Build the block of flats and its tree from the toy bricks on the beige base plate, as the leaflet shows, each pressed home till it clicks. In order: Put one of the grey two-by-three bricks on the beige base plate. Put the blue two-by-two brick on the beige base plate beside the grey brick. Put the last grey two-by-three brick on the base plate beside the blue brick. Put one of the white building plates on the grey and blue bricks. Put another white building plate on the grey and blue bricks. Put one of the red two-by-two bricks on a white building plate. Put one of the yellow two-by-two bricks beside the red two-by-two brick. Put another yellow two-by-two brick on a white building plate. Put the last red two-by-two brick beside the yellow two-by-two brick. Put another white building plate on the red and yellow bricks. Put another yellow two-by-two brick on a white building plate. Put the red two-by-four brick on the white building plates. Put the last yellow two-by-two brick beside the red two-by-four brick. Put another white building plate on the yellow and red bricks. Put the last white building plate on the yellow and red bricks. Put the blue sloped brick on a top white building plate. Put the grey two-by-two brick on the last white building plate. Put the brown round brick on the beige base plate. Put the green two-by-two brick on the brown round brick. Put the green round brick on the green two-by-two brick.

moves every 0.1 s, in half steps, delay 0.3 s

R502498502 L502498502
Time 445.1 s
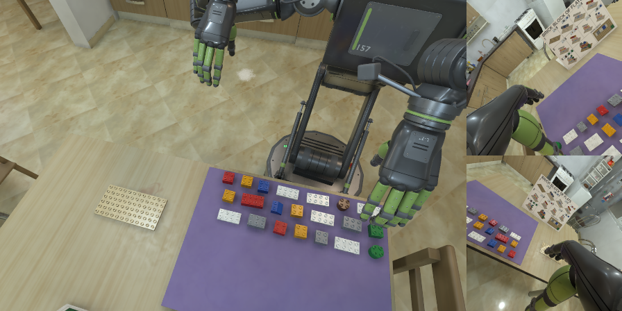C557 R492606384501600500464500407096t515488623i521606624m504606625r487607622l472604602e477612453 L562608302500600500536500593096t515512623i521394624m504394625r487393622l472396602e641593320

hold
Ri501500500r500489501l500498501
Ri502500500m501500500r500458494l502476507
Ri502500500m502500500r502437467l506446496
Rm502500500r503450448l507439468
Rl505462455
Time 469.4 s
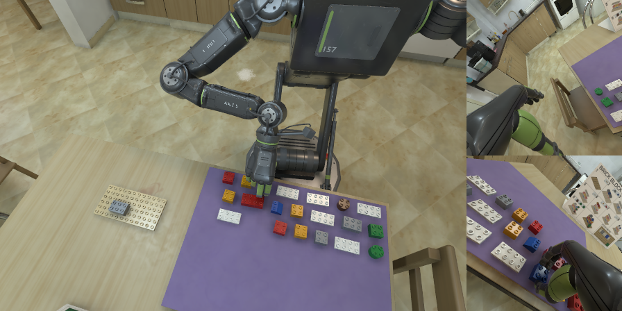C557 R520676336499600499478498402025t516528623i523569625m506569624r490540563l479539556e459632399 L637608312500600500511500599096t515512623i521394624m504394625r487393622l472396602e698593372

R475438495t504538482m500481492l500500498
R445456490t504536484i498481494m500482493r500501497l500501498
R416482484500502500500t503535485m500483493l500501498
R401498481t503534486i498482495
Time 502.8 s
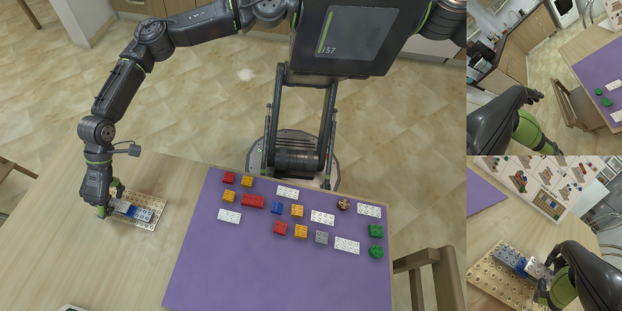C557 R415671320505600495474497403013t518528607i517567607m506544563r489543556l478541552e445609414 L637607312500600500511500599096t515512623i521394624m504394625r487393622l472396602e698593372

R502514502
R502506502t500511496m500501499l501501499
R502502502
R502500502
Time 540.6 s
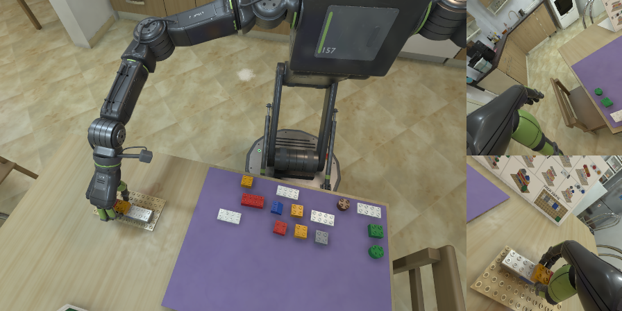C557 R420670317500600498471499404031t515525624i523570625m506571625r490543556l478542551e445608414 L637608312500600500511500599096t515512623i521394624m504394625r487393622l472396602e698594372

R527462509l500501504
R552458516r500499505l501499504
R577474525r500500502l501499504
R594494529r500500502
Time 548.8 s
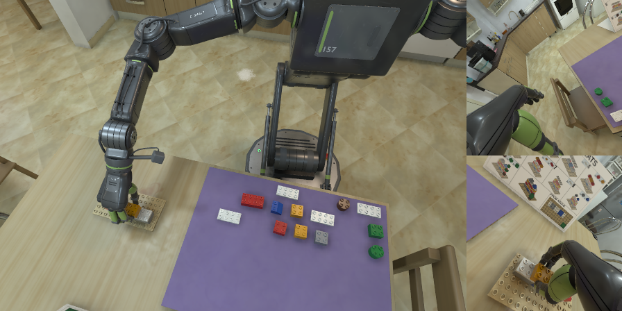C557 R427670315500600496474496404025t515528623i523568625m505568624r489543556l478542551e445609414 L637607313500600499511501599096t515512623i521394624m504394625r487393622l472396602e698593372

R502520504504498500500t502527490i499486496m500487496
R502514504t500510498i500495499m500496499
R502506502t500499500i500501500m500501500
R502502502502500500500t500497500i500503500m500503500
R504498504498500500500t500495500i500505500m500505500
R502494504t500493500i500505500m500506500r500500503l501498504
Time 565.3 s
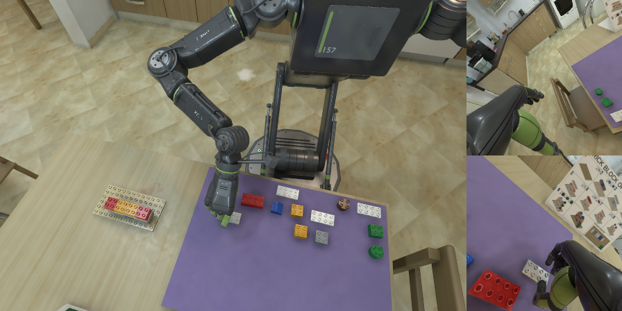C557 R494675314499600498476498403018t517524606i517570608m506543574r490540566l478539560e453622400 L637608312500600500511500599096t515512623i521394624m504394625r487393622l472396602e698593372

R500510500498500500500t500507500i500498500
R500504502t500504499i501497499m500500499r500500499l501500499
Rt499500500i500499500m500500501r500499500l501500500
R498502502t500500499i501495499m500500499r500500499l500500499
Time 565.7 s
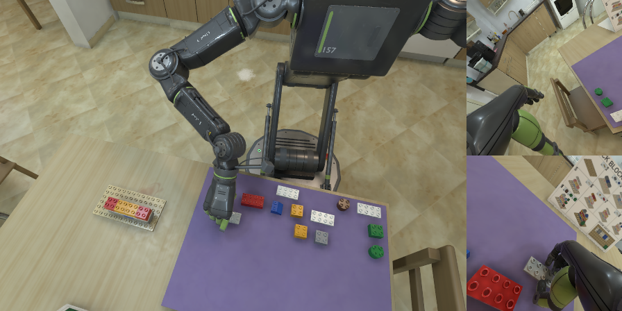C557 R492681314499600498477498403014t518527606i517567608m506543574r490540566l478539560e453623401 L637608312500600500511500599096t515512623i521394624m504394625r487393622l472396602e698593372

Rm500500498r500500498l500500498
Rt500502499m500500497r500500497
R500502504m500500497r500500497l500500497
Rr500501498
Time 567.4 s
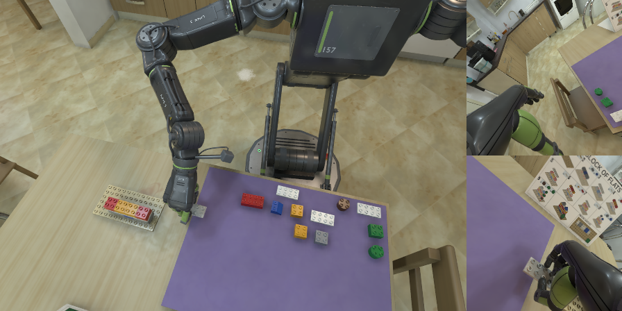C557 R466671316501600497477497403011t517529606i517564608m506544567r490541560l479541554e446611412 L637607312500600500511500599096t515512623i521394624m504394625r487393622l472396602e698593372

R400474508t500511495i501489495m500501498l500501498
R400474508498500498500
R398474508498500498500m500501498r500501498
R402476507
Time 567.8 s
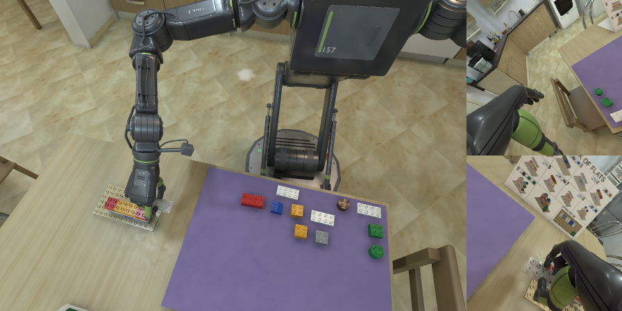C557 R443665317502600496476497403011t518528607i519564608m506544565r490542558l478541553e444605417 L637607312500600500511500599096t515512623i521394624m504394625r487393622l472396602e698593372

R410484507
R438504505500500500500
R466518504
R486518504
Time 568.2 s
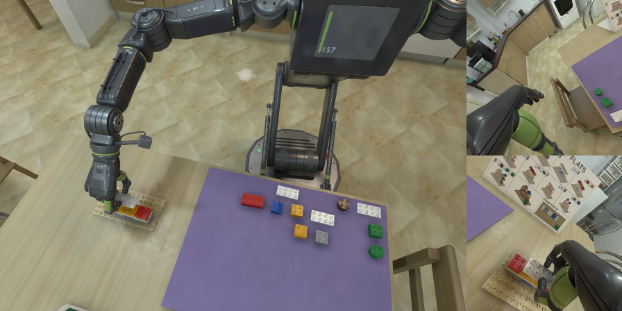C557 R421660319504600495475496403011t517528607i518564608m506545563r490543556l478542551e444604418 L637607312500600500511500599096t515512623i521394624m504394625r487393622l472396602e698593372

R498510502
hold
hold
hold
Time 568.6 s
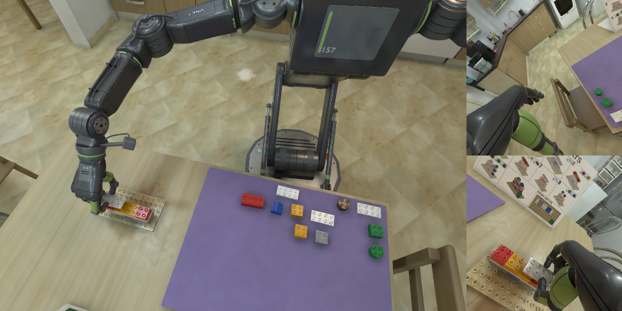C557 R414664319504600495475496403011t517528607i518564608m506545563r490543556l478542551e445606415 L637607312500600500511500599096t515512623i521394624m504394625r487393622l472396602e698593372

hold
hold
R504496502
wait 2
R502496502500500498500
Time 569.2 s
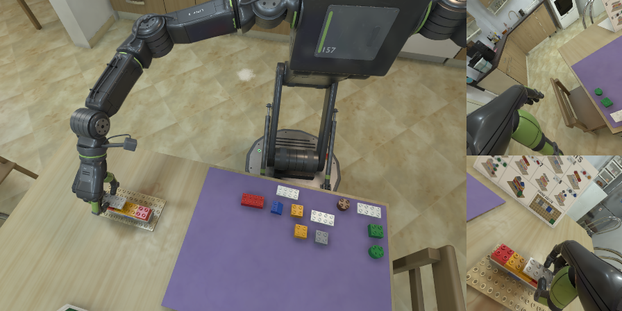C557 R414664319504600495475496403011t517528607i518564608m506545563r490543556l478542551e445606415 L637607312500600500511500599096t515512623i521394624m504394625r487393622l472396602e698593372

hold
hold
R500506498
R500516496502502498500
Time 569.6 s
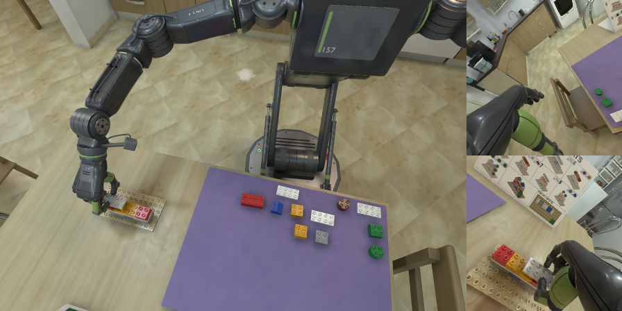C557 R414664319504600495475496403011t517528607i518564608m506545563r490543556l478542551e445606415 L637607312500600500511500599096t515512623i521394624m504394625r487393622l472396602e698593372

R500514498
R502506500500500500500
R502502502
R502500502
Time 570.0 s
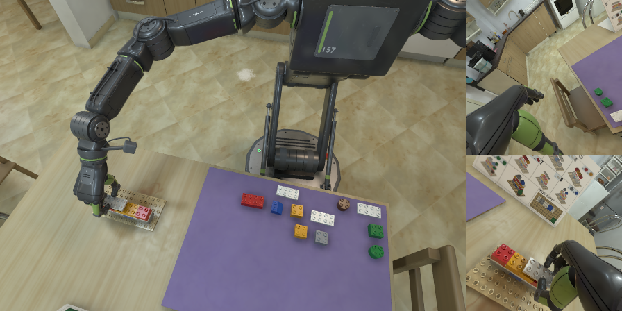C557 R414667319506600496475497403011t517528607i518564608m506545563r490543556l478542551e445608413 L637607312500600500511500599096t515512623i521394624m504394625r487393622l472396602e698593372

R502498504
R502498504
R502498500
R500500498
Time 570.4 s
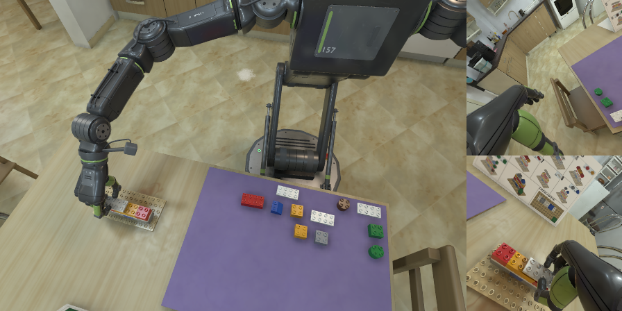C557 R414668319505600496475497403011t517528607i518564608m506545563r490543556l478542551e445608413 L637607312500600500511500599096t515512623i521394624m504394625r487393622l472396602e698593372

R498500500
R498500504
hold
R502504504
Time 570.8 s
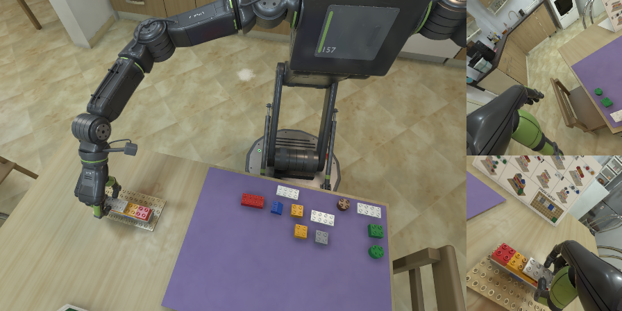C557 R414668318505600496475497403011t517528607i518564608m506545563r490543556l478542551e446609413 L637607312500600500511500599096t515512623i521394624m504394625r487393622l472396602e698593372

R502510502
R502516502
R502522502
R502528502
R502534502
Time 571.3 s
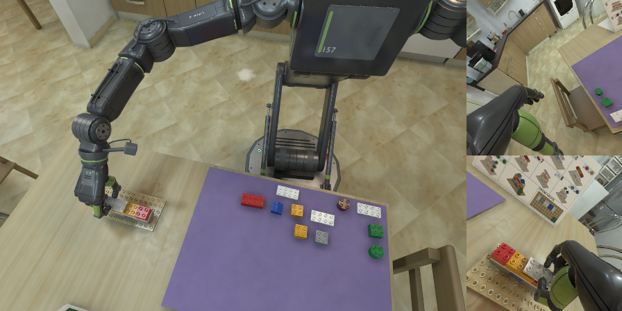C557 R414668319505600495474497403011t517528607i518564608m506545563r490543556l478542551e446609413 L637607312500600500511500599096t515512623i521394624m504394625r487393622l472396602e698593372

R502540502
R502546502
R502550502506498497500
R502550502
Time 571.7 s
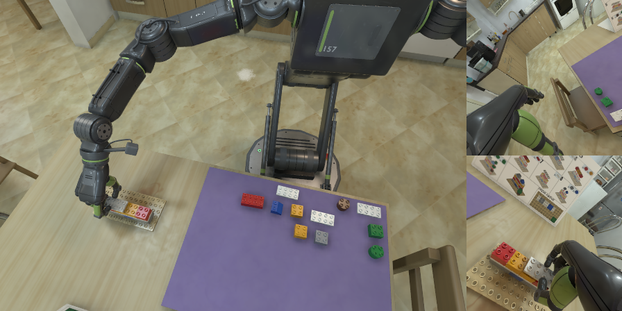C557 R414668319505600494474495404012t517529605i518565607m506545563r490543556l478542551e446609413 L638607313500600499511501599096t515512623i521394624m504394625r487393622l472396602e698593372

hold
hold
hold
R502524502
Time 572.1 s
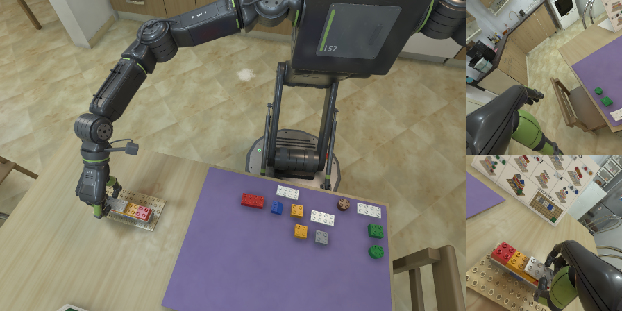C557 R414669319505600493474495404012t517529604i518566606m506545563r490543556l478542551e446610412 L638607313500600499511501599096t515512623i521394624m504394625r487393622l472396602e698593372

R502502502e496486504
R502492502502500502500
R504488502496502502500
R502490504
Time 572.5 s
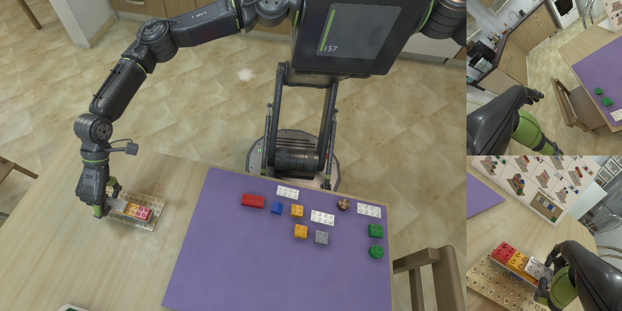C557 R414669319505600494474496403012t517529605i518565607m506545563r490543556l478542551e446610412 L638607313500600499511501599096t515512623i521394624m504394625r487393622l472396602e698593372

hold
hold
hold
hold
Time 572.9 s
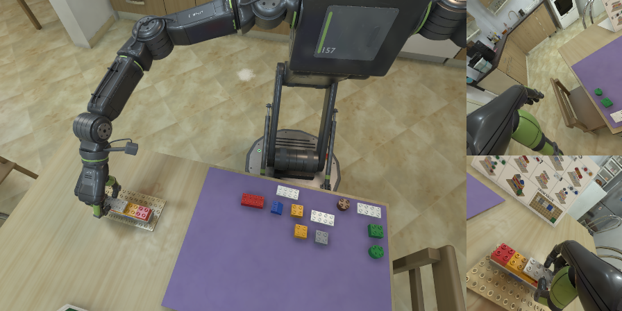C557 R414667319505600494474495404011t517528607i518564608m506545563r490543556l478542551e445607414 L637607312500600500511500599096t515512623i521394624m504394625r487393622l472396602e698593372

hold
R500500502500498496500
R500502502501496494500
R500502502
R502500502500500498500
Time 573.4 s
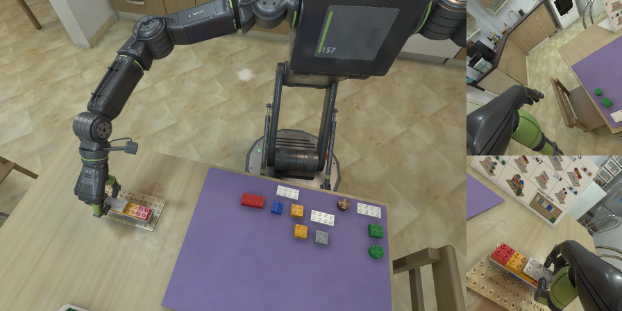C557 R414667319505600494474495404011t517529607i518564608m506545563r490543556l478542551e445607414 L637607312500600500511500599096t515512623i521394624m504394625r487393622l472396602e698593372

hold
R504500504
R504500502
R502500498
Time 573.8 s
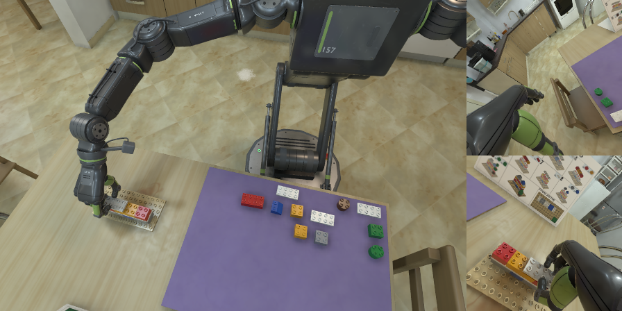C557 R414668319508600494475496403011t517529607i518564608m506545563r490543556l478542551e445608413 L637607312500600500511500599096t515512623i521394624m504394625r487393622l472396602e698593372

R500500500
R498500502
R498502504
R500504504
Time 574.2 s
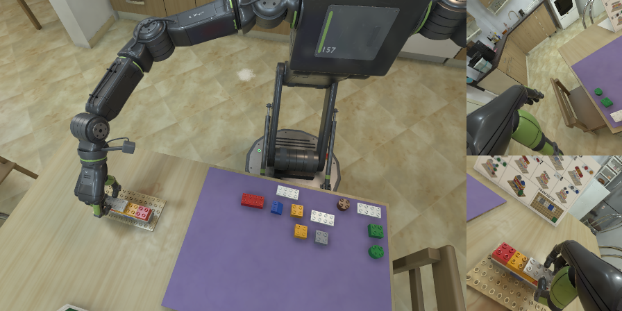C557 R414668319508600494475496403011t517529607i518564608m506545563r490543556l478542551e445608413 L637607312500600500511500599096t515512623i521394624m504394625r487393622l472396602e698593372

R502510502
R502516502
R502522504
R500528504
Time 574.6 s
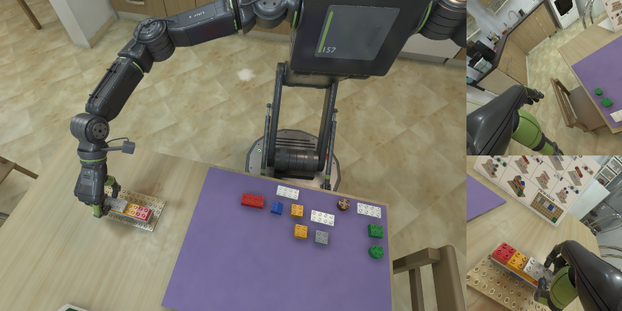C557 R414668319508599494475496403011t517529607i518564608m506545563r490543556l478542551e445608413 L637607312500600500511500599096t515512623i521394624m504394625r487393622l472396602e698593372

R502532502504498500500
R502536502
R502542502
R502548504
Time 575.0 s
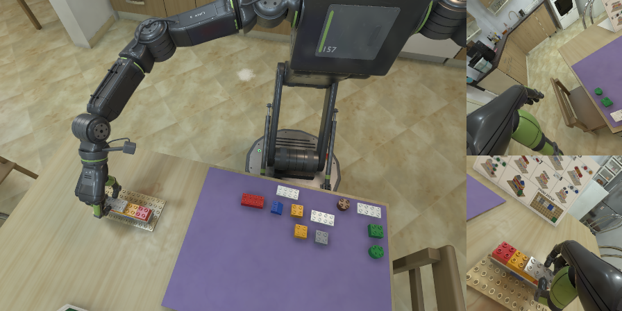C557 R414669319508599493475495403011t517529606i518565607m506545563r490543556l478542551e446609412 L637607313500600499511501599096t515512623i521394624m504394625r487393622l472396602e698593372

hold
hold
hold
R502528502t501505499i501493499
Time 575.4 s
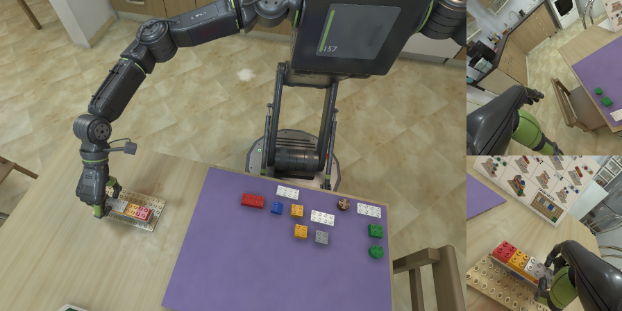C557 R414670319507599492475494403012t517529604i518566607m506545563r490543556l478542551e446610412 L638607313500600499511501599096t515512623i521394624m504394625r487393622l472396602e698593372

R502514502t500500501i500499500
R502506502502500500500t500498500i500502500
R502500502498500500500t499495501i499504500
R502496502t499493501i499507501m500499503r500499502l500500501
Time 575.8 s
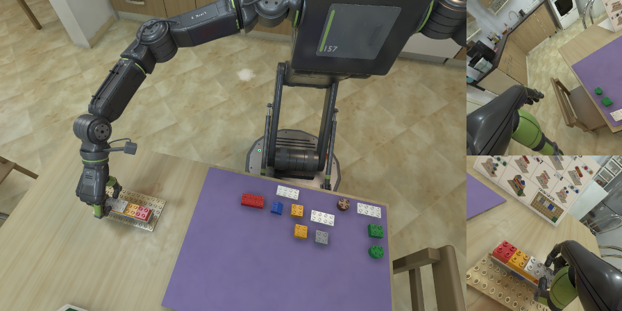C557 R414670319507599493475495403012t518529605i518566607m506545563r490543556l478542551e446610412 L638607313500600499511501599096t515512623i521394624m504394625r487393622l472396602e698593372

R502492504t499492502i499508502m500498506r500500504l500500503
R506482503t499494501i499504501m500498508r500499504l501498505
R514474502t500499501i499500500m500499508r500498508l501497507
R544476501t500504500i500496499m500500505r500498506l501498505
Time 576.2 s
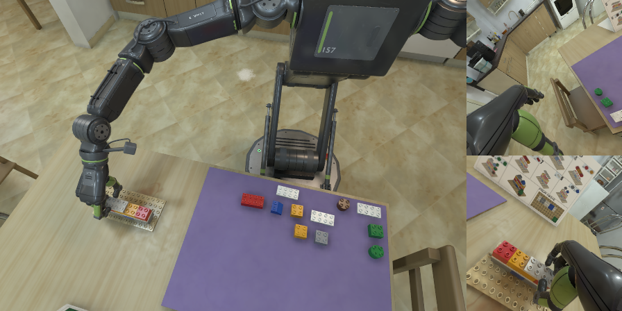C557 R414670319508599493475495403017t517525605i517569606m506545564r490543557l478542551e445609413 L637607312500600500511500599096t515512623i521394624m504394625r487393622l472396602e698593372

R575484503500502500500t500503500i500497500
R597494505500502502500i500498500
R607498504t501505499i501495499m500500498r500500498l500500498
R609500501t501500500i500498500m500501500r500500501l501500500
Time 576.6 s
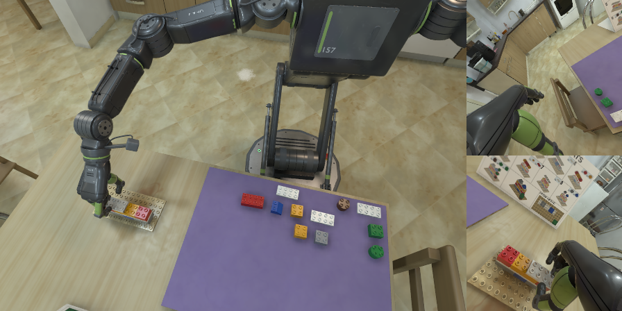C557 R418666319508599493475495403021t516521606i517572607m506543573r490541565l479539559e444606416 L637607312500600500511500599096t515512623i521394624m504394625r487393622l472396602e698593372

R609502503502500500500t501504499i501495499m500500499r500500499l500500499
R607502504502500502500t500498501i500502501m500500502r500500501l500500501
R607502502r500500501l500500501
R609500501m500500501e505516477
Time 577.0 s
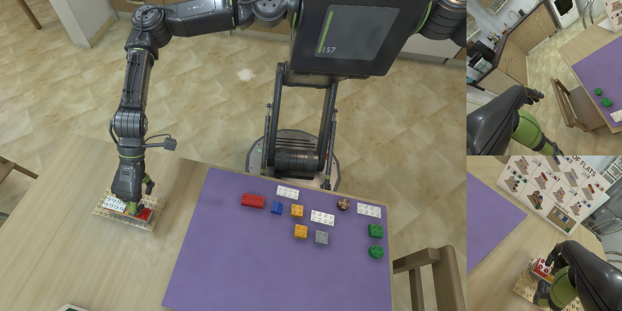C557 R441666319506600493475495403015t517525606i517568607m506543573r490540565l479539558e444603420 L637607312500600500511500599096t515512623i521394624m504394625r487393622l472396602e698593372

R609500501500500500500e507518471
R607500502
R607502504500500502500
R607502504
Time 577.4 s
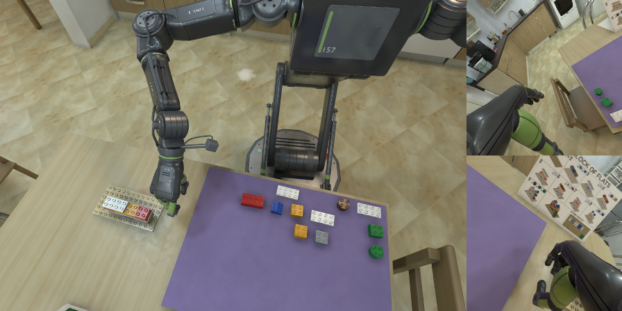C557 R464667319505600495475496403017t517524607i517569608m506543574r490540566l478539559e444606418 L637607312500600500511500599096t515512623i521394624m504394625r487393622l472396602e698593372

R609500501
R609502501502500502500
R607502502
R607502504e550544432
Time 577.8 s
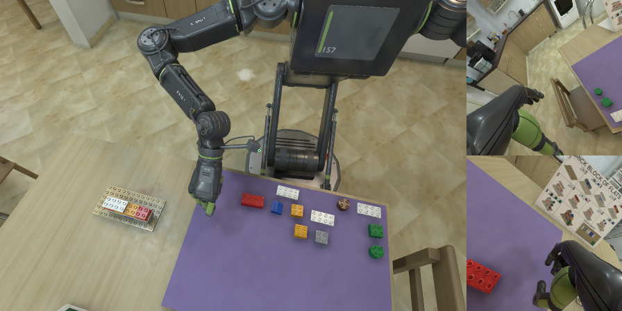C557 R488668319504600495475496403018t517524607i517569608m506543574r490540566l478539560e448614409 L637607312500600500511500599096t515512623i521394624m504394625r487393622l472396602e698593372

R607500504e556540431
R607500502500500502500e566542430
R605502502e574540431
R605502502e579534434
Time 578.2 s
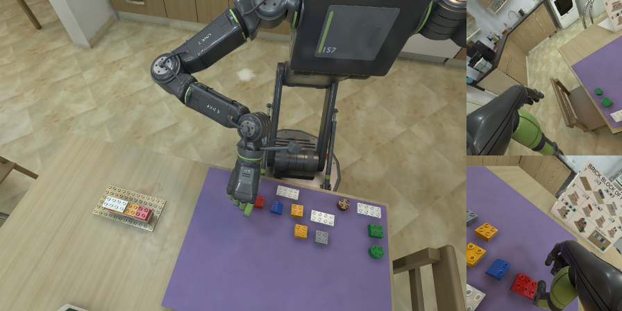C557 R515669320503600497475498403018t517524607i517569608m506543574r490540566l478539560e460627391 L637608312500600500511500599096t515512623i521394624m504394625r487393622l472396602e698593372

R607502504e586530440
R607502504502502502500e592526443
R605502504e597520448
R605502502e597516454
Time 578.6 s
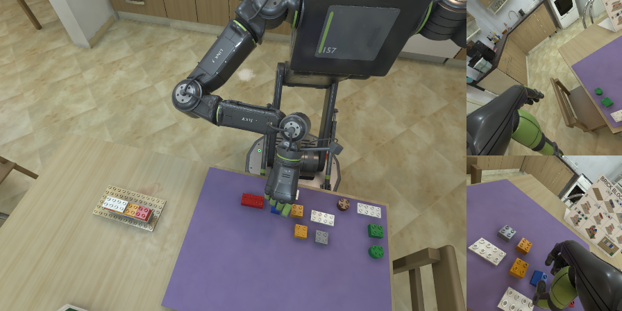C557 R536670319502600497475498403018t517524607i517569608m506543574r490540566l478539560e472633379 L637608312500600500511500599096t515512623i521394624m504394625r487393622l472396602e698593372

R605502502e598512462
R607502504500500502500e603508468
R605500504e604502476
R603502502e601498482
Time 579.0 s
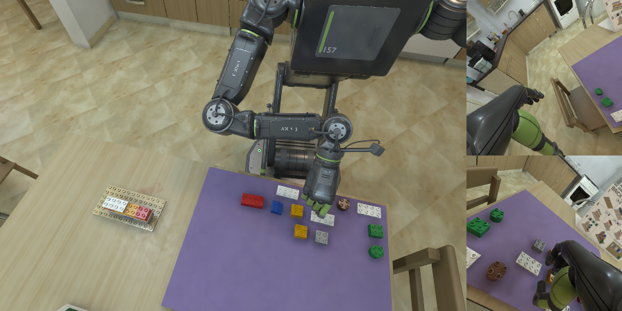C557 R560671320501600499474499403018t517524607i517569608m506543574r490540566l478539560e493638368 L637608312500600500511500599096t515512623i521394624m504394625r487393622l472396602e698593372

R597502503e592486481
R577506503500498500500e570476482
R551508502e547472484
R524508501e523480489
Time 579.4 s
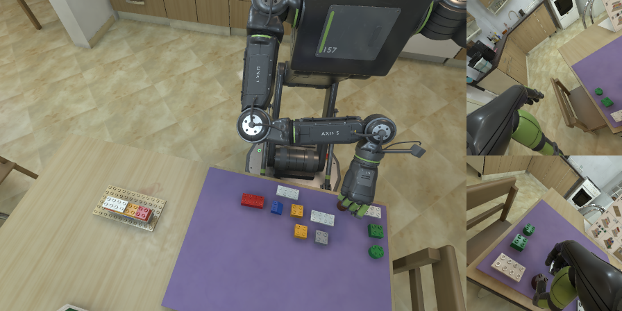C557 R583672320500600499474499404018t517524607i517569608m506543574r490540566l478539560e516638362 L637608312500600500511500599096t515512623i521394624m504394625r487393622l472396602e698593372

R508506501e509488493
Re504494496
R498498502500500500500
hold
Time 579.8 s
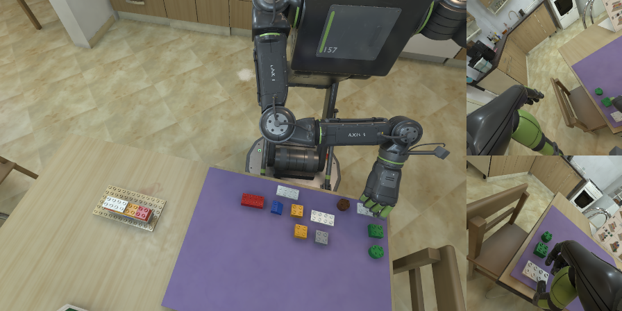C557 R596674320500600500474499403018t517524607i517569608m506543574r490540566l478539560e527633359 L637608312500600500511500599096t515512623i521394624m504394625r487393622l472396602e698593372

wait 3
R496498502
R494498503
hold
hold
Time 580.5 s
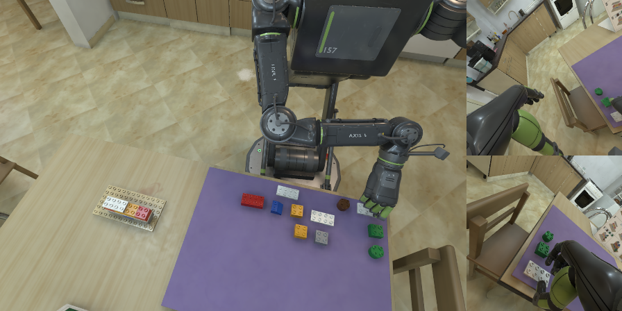C557 R596674320500600500474500403018t517524607i517569608m506543574r490540566l478539560e527633358 L637608312500600500511500599096t515512623i521394624m504394625r487393622l472396602e698593372

hold
R494504501
R490510497498498500500e489492495
R487520495498496500500e485486492
R490528497500496500500e490494497
